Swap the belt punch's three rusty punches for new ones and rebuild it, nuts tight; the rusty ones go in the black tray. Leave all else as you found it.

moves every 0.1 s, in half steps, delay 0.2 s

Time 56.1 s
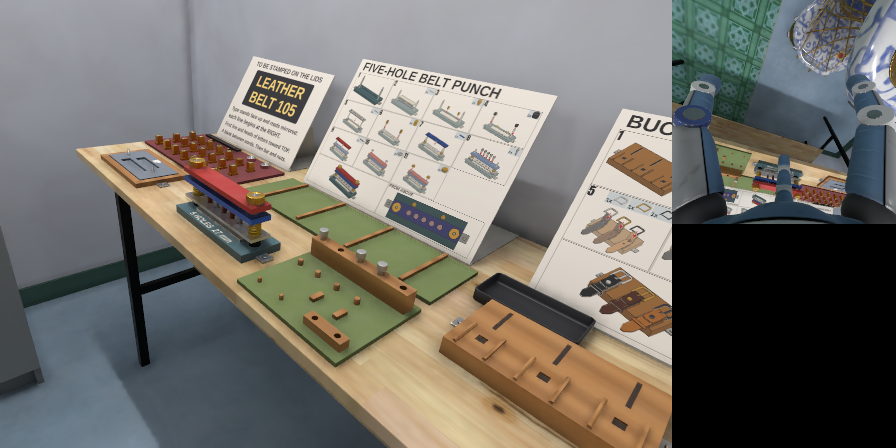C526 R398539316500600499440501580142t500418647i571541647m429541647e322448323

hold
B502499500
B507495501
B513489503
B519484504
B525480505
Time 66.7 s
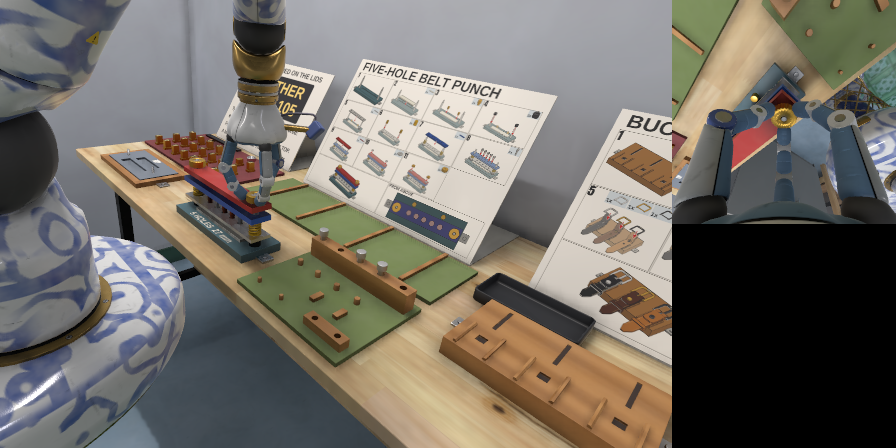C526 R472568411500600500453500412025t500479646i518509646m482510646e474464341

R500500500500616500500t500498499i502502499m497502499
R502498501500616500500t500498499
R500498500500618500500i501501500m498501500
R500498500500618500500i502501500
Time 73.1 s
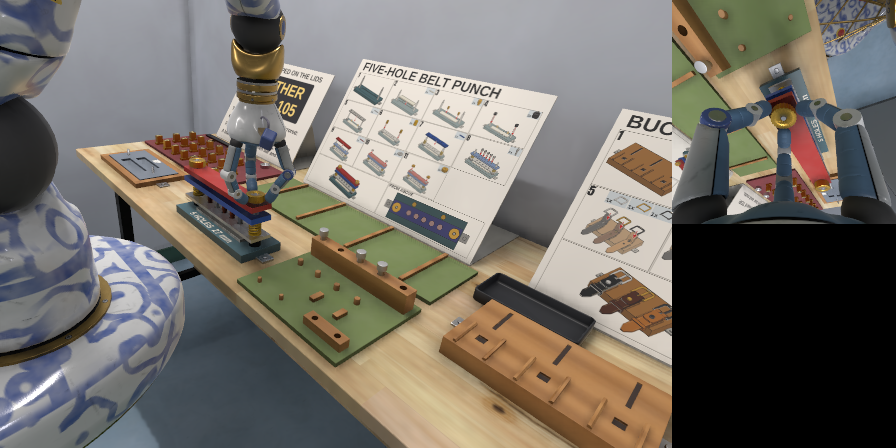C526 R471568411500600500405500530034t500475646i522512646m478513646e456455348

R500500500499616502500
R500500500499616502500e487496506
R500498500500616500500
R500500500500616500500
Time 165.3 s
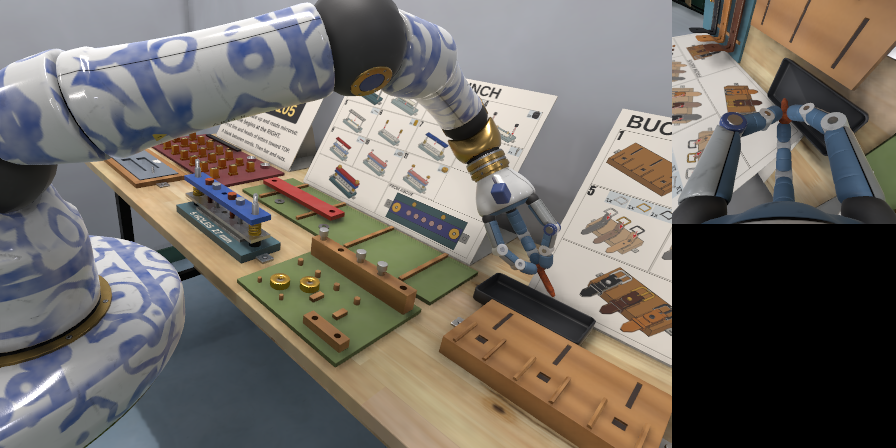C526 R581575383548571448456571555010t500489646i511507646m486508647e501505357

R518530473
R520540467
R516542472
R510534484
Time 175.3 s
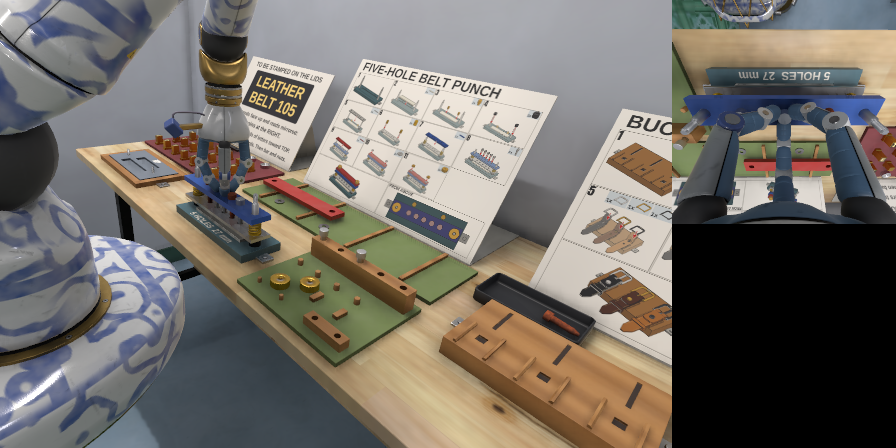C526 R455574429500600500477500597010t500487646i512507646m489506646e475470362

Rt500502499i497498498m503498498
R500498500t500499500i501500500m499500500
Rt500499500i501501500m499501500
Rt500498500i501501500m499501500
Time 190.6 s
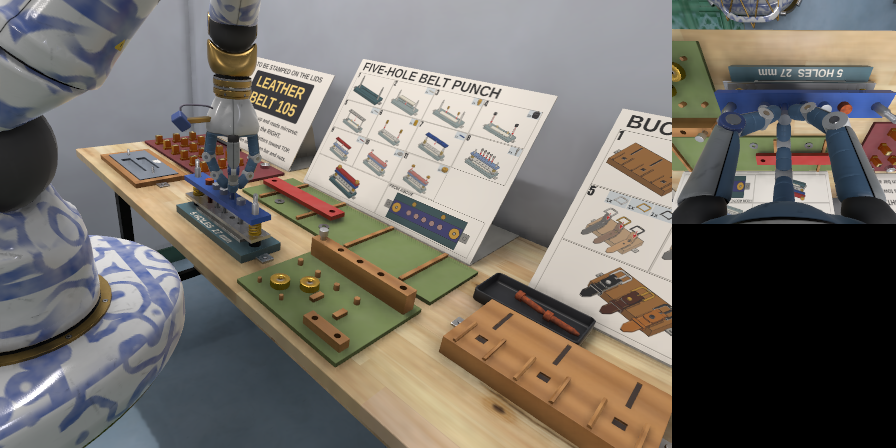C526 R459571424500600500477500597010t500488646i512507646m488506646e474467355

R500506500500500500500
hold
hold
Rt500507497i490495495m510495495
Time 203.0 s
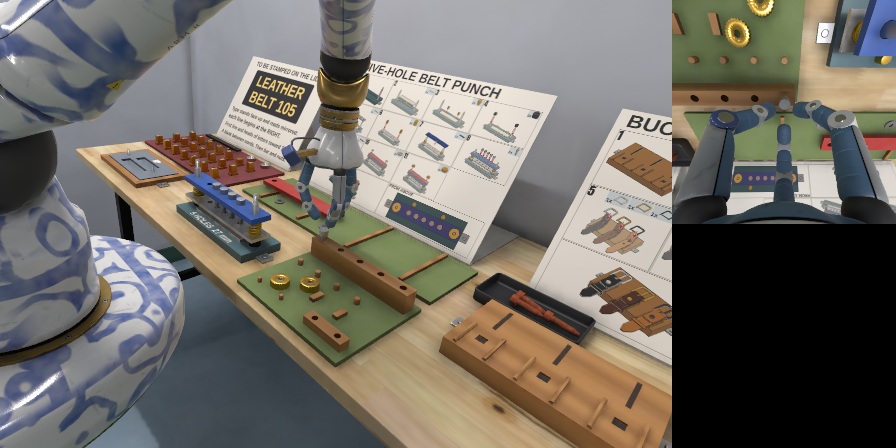C526 R502576409500600500477500597023t500481646i517510647m483510647e488478337

R500508500
hold
hold
R500500500t500505500i496497500m504497500
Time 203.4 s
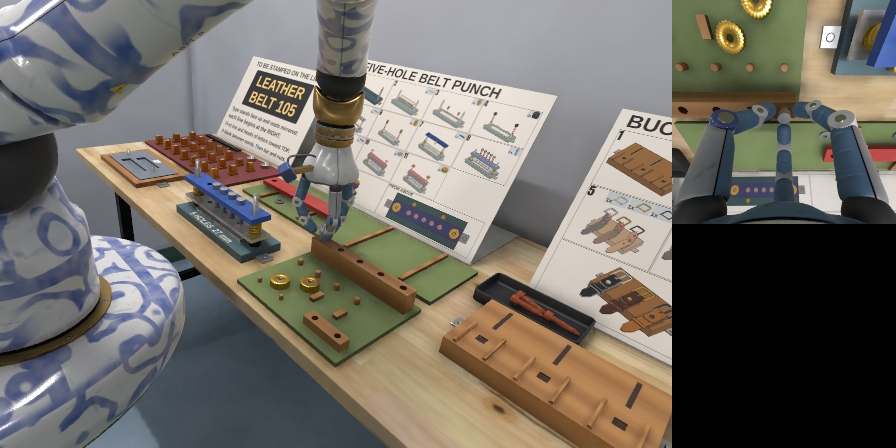C526 R501580408500600500477500597023t500481646i517510647m483510647e490479338

hold
Rt500505500i496497500m505497500
Rt500505500i495497500m505497500
Rt500505500i495498500m505497500
Rt500502499i497498498m504498498
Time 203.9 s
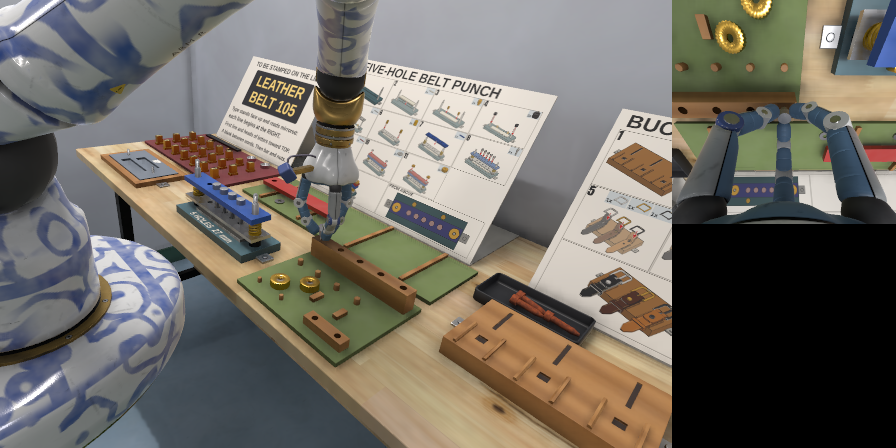C526 R501580408500600500477500597014t500486647i514508647m487507647e490479338

Rt500505496i492495494m509495494
Rt500509494i487492491m514492491
Rt500511494i486493492m514492491
Rt500510495m513493492
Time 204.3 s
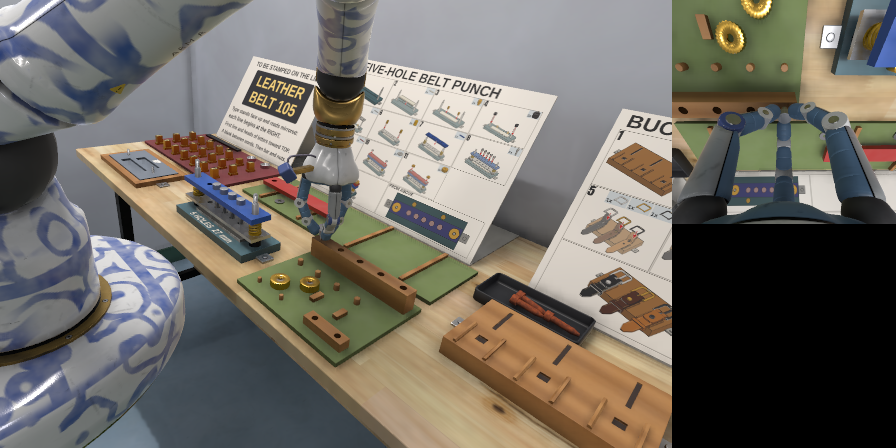C526 R501581408500600500477500597011t500487646i513506646m489506646e490479338

hold
hold
R500482500
R500462500e491490488
R500454500
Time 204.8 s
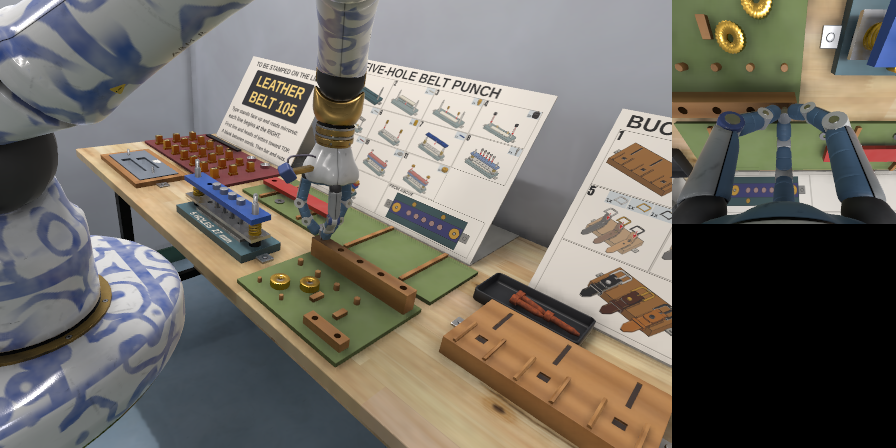C526 R501581408500600500477500597010t500487646i513506646m489506646e490479338

R500450500
R500436500
R492420504
R470414517e468470501
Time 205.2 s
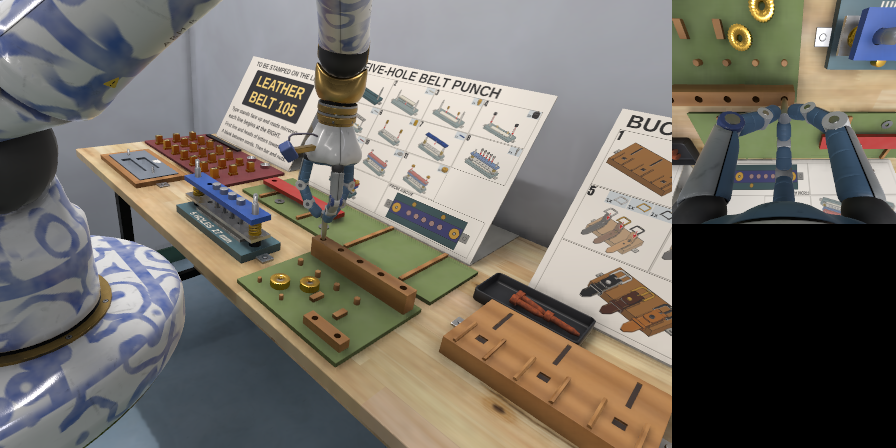C526 R501571408500600500477500597010t500487646i513506646m489506646e487476335

R442422532e467470514
R418452545e471474532
R402482554e477482547
R395496556e478488554
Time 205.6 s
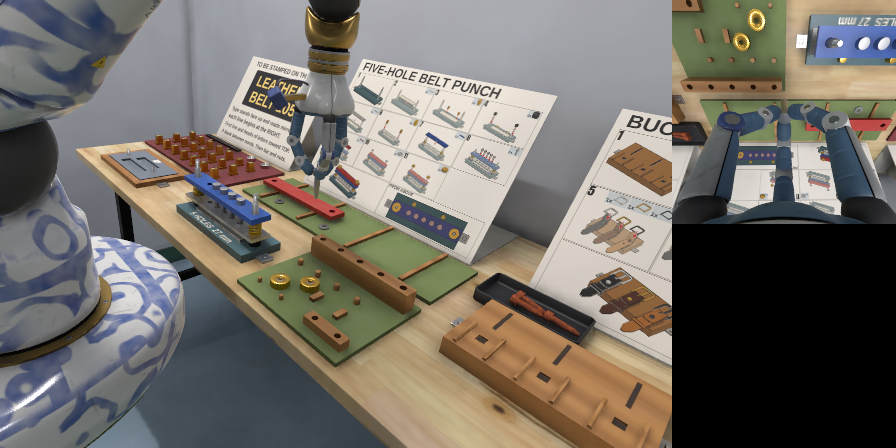C526 R495553412500600500477500597010t500487646i513506646m489506646e479469335

R393500555e479490558
R395500556e480494563
R397502556e478498567
R400514553499500502500e481506570
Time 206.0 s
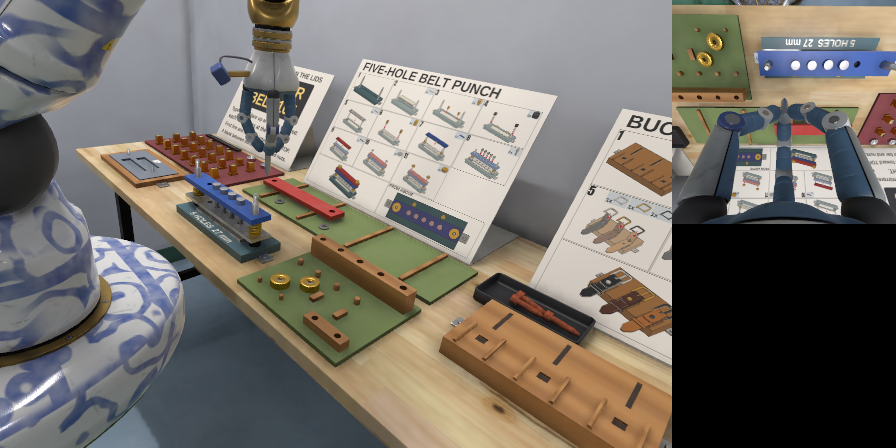C526 R472551424501600500477500597010t500487646i513506646m489506646e474465347

R411528547e486514569
R437538533e494516553
R463540519
R485526507
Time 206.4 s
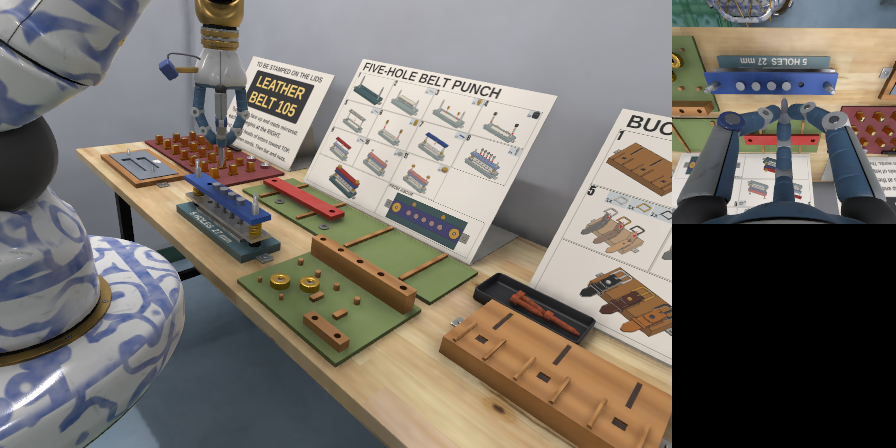C526 R450554436500600499477501597010t500487646i513506646m489506646e469466362

hold
hold
hold
R501514503
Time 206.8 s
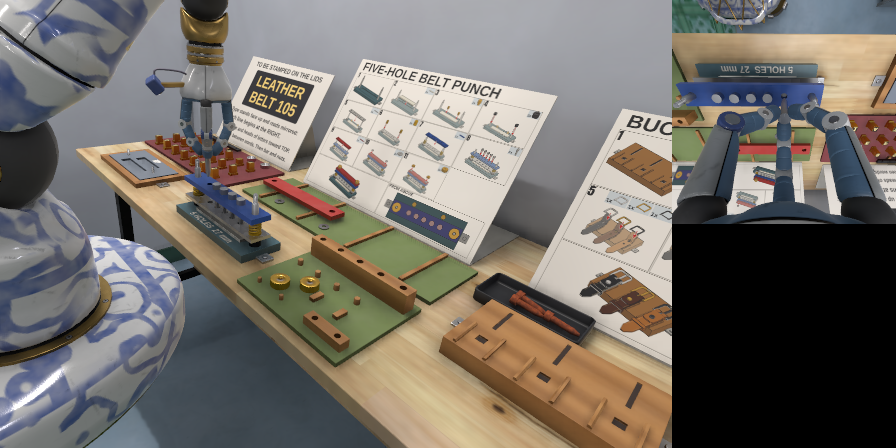C526 R445560439500600500477500597010t500487646i513506646m489506646e469468367

R503530503
R504536501
R501536498
R500536500
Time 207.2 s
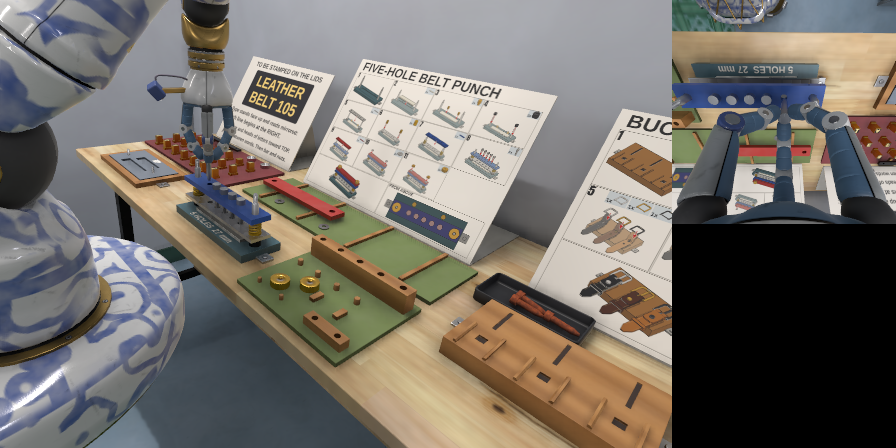C526 R446563439500600500477500597010t500487646i513506646m489506646e470469369

R500534500m512492493
R500526500
R500516500
hold
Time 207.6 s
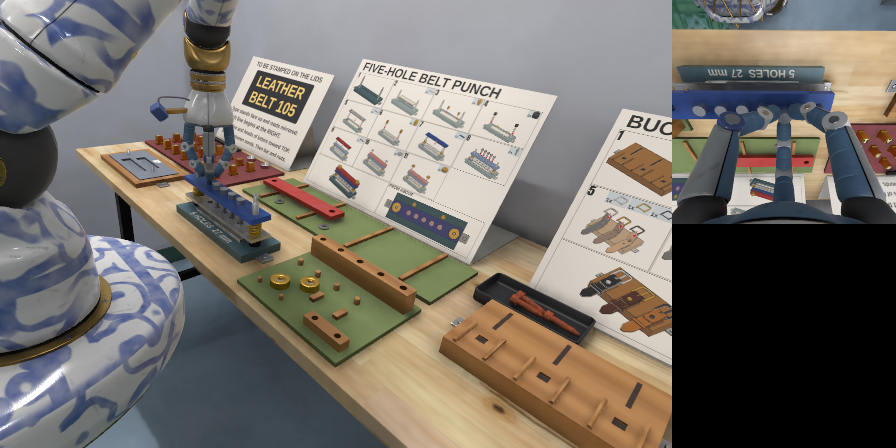C526 R446572439500600500477500597010t500487646i513506646m489506646e471472372

R501502498
hold
hold
Rt500507497i490495495m509494495
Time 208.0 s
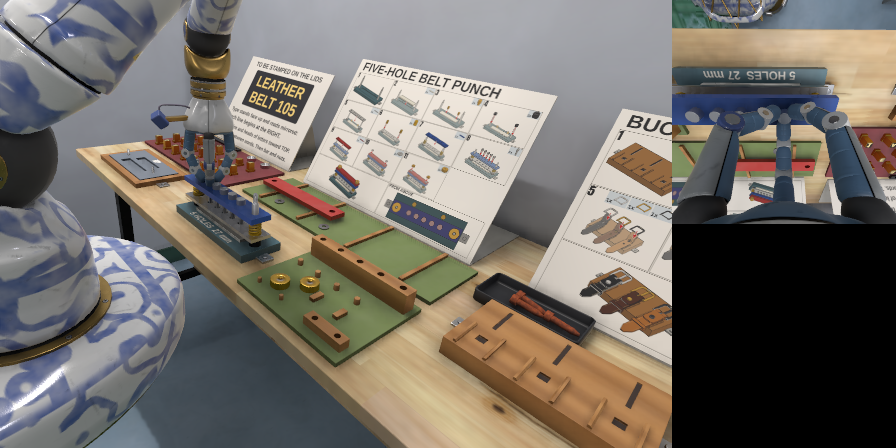C526 R446574439500600500477500597010t500487646i512506646m489506646e471473373

R500498500t500503499i497498499m503498499
Rt500499500i501500500m499500500
Rt500499500i501501500m499501500
Rt500498499i501501499m499501499
Rt500497499i502501499m498501499
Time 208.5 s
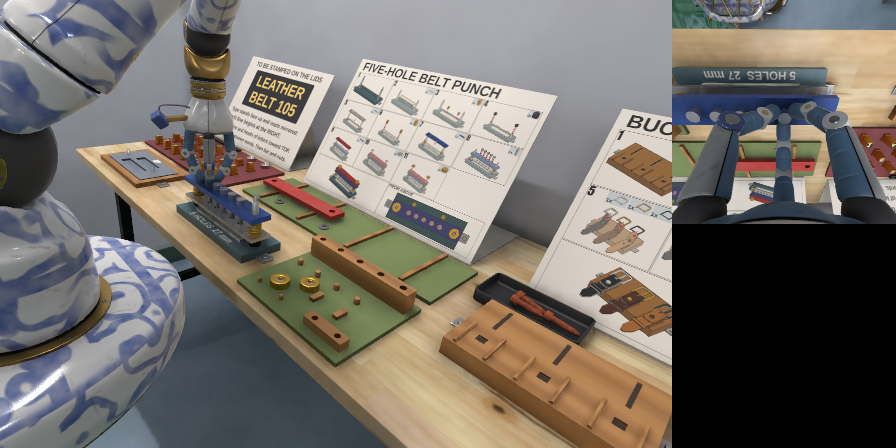C526 R446574439500600500477500597013t500486646i514507647m487507647e471473373

Rt500497500i502501500
Rt500497501i502501500m498501500
Rt500497501i501500500
Rt500497501
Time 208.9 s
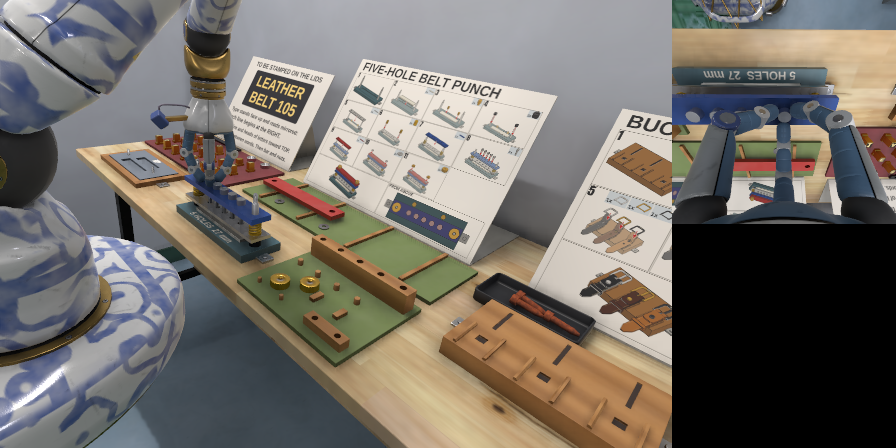C526 R446574439500600500477500597017t500484645i516508646m486508646e471473373

hold
hold
Rt500498501
R504484501t500491501i505504500m494504500e504500495
R511460506500502500500t500482501i510507501m489507501e501492485
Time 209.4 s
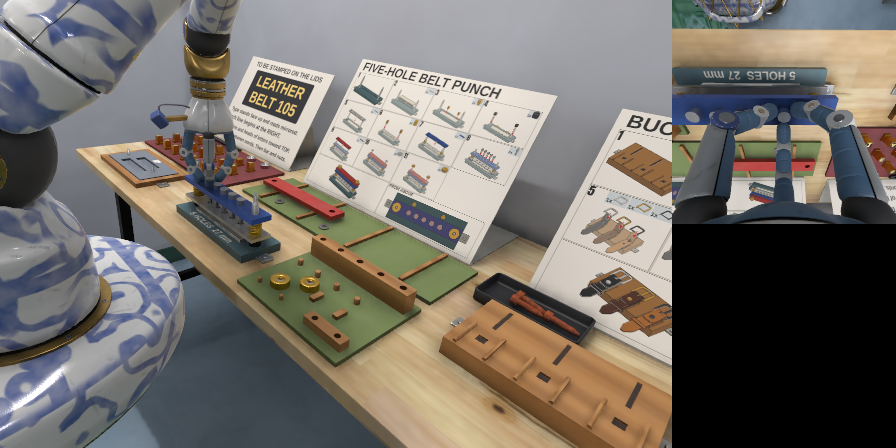C526 R446574439500600500477500597019t500483646i516508646m485508646e471473373

R532450522500518500500t500478500i514509501m485509501e498492489
R567454545500542500500t500480499i516510500m484510500e503504503
R593472561500556500500t500487500i515509500m485509500e510520520
R605488568501562498500e513534534
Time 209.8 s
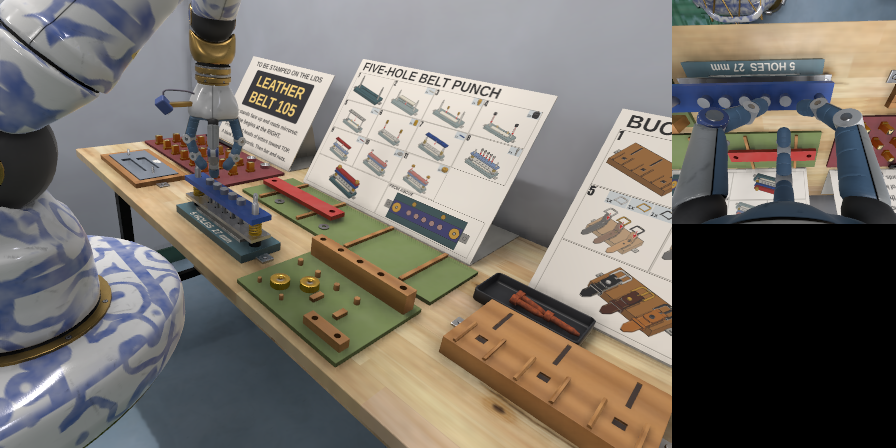C526 R449566441500600500483500598043t500467647i524514647m476514647e471472371

R608500571501564498500
R608506571501564498500
R600526564501562498500
R585558554501562498500
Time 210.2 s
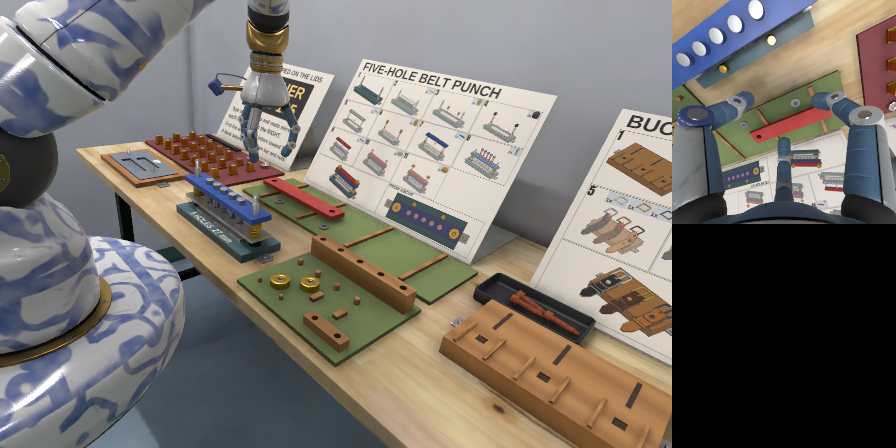C526 R475563457499600499534501594074t500454647i539522647m462522647e475482381

R560574539501552496500m499500500
R530570522501534496500e511544523
R508550507503518497500
R502524501
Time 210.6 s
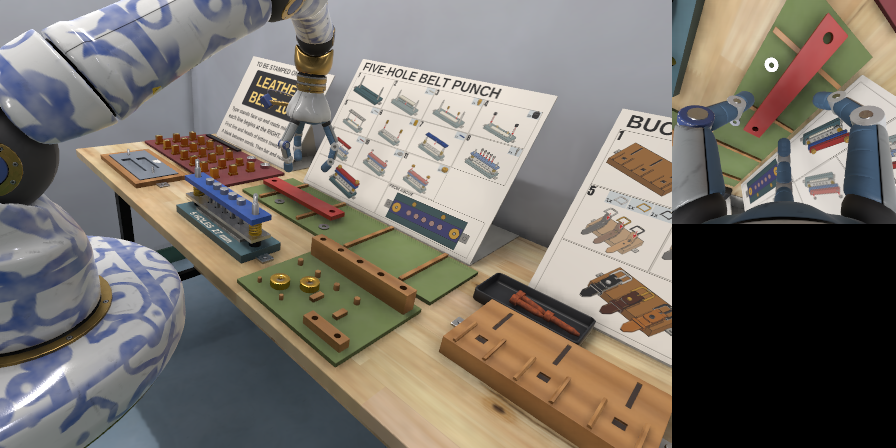C526 R490573467499600499567502574075t500454647i539523647m461523647e476493390

hold
R500498500500500500500
hold
R500500500
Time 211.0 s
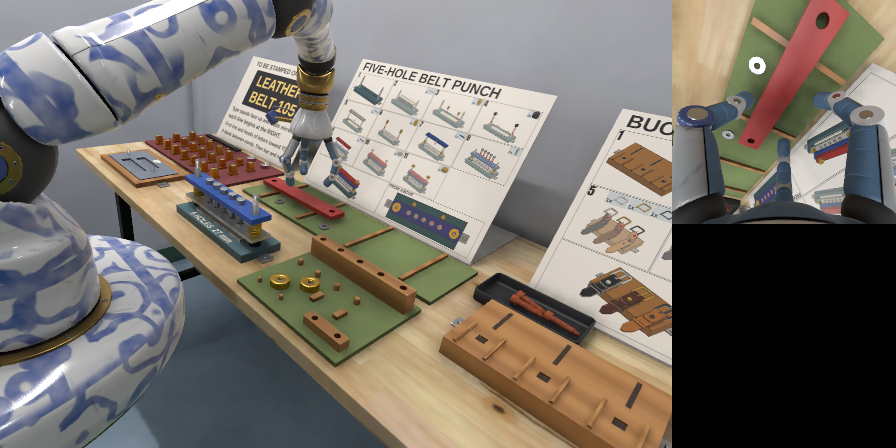C526 R491580468500600500573500568075t500454647i539523647m461522647e477496391

R500510500
R500524500
R498536499
R500542500
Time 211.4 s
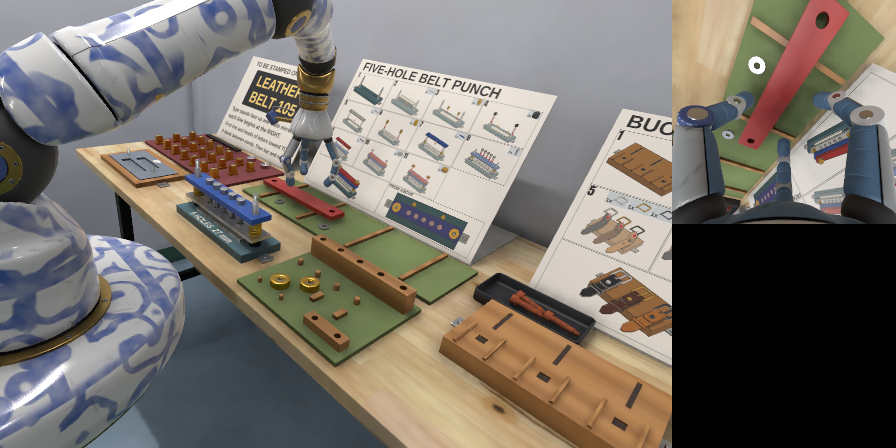C526 R491580468500600500573500568075t500454647i539523647m461522647e478496391

R500536500
R499526502
R498514499
hold
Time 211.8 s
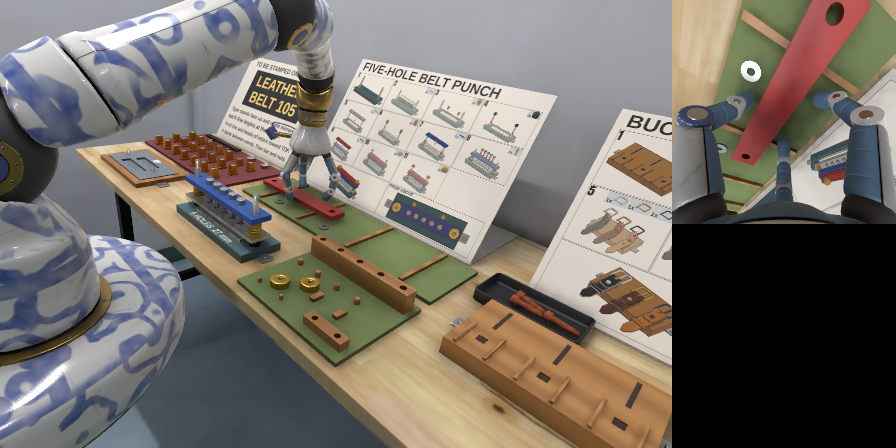C526 R491589468500600500573500568075t500454647i539523647m461522647e478500392

R500500500
hold
R500500500500498500500t500506500i495497500m505497500
Rt500511500i490494500m510495500
Rt500512500i490494500m511494500
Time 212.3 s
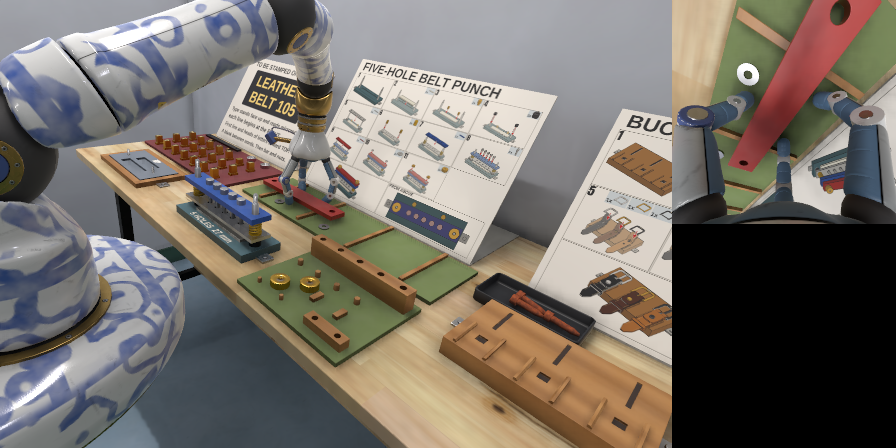C526 R491591468500600500573500568075t500454647i539523647m460522647e478501393

Rt500512500i490494500m511494500
Rt500499500i489494500m511494500
Rt500497499i489494500
Ri489493500m499500500
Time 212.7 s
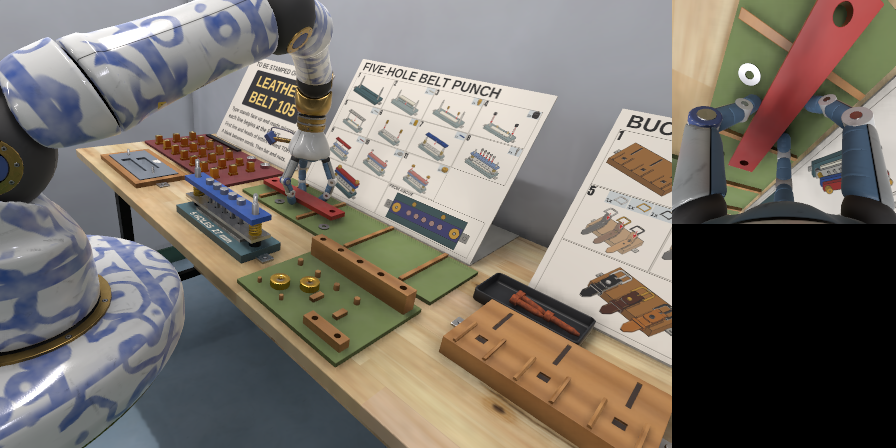C526 R491591468500600500572500569053t500463647i529517647m470517647e478501393

Rt500510498i495495497m506495497
Rt500523494i481487488m522487489
Rt500533487i469480476m535479477
Rt500535484i468477474m533478476
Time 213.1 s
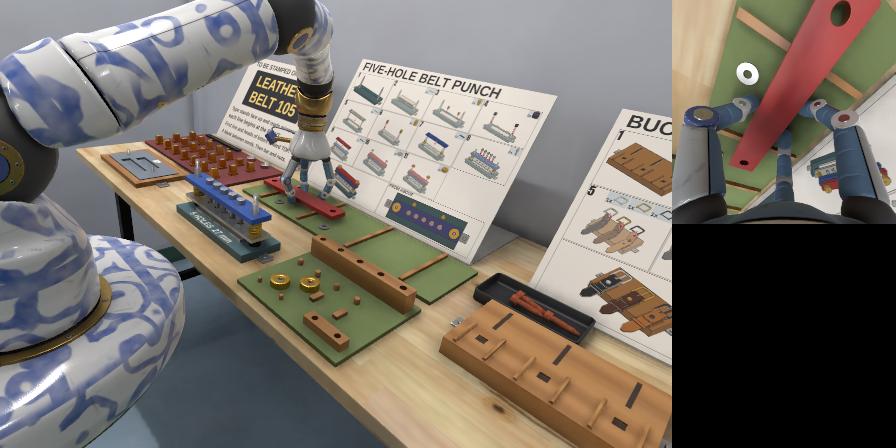C526 R491591468500600500572500569046t500461647i521514648m475515647e478501393

Rt500537483i478477481m521478483
Rt500536484i482480484m518480484
hold
hold
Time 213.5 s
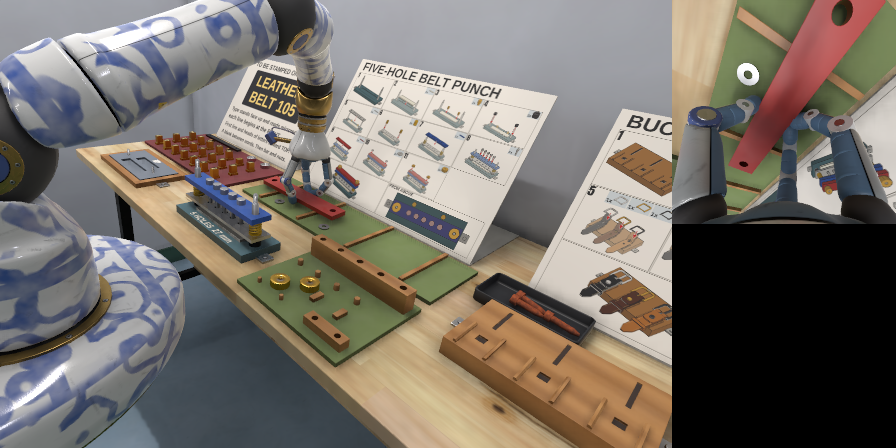C526 R491591468500600500572500569027t500464647i506513640m494513640e478501393

R500492500
R500480500
R500450500
R497420497
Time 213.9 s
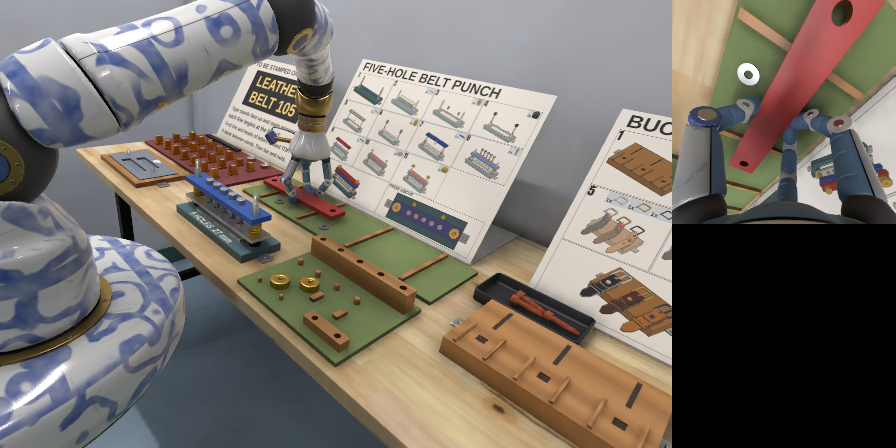C526 R491590468500600499572500569027t500464647i505513640m494513640e478500393

R483392483e489444471
R463384467
R437412443
R414446426
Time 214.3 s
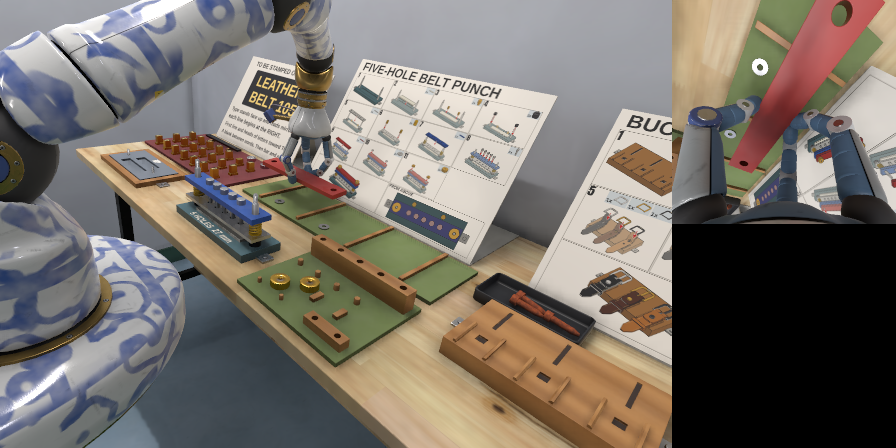C526 R490575467500600500572500569027t500464647i505513640m494513640e477492389

R405474417e472424437
R405492417
R423500430
R444498450
